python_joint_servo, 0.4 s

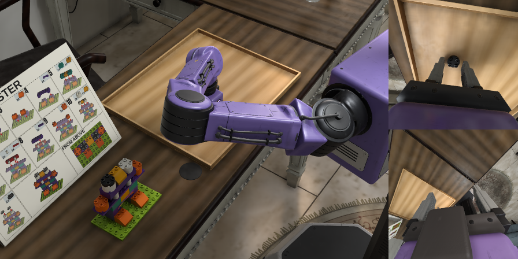R joints 135 30 46 60 91 118 -172, 594 -303 302, 0 0 -100, -52 -85 0, 94. L joints 116 57 52 119 -60 -83 -5, 437 229 33, 0 0 -100, 100 9 0, 41. Torso joints 641. Camera -311 977 1069, 51 -49 -71, -69 -73 0
right.servo_j([2.347, 0.530, 0.802, 1.043, 1.582, 2.054, -2.997])
right.gripper.move(0.094)
left.servo_j([2.033, 0.987, 0.905, 2.071, -1.055, -1.445, -0.080])
left.gripper.move(0.041)
torso.move(0.641)

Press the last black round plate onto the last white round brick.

left.servo_j([2.009, 0.978, 0.894, 2.061, -1.087, -1.413, -0.089])
left.gripper.move(0.001)
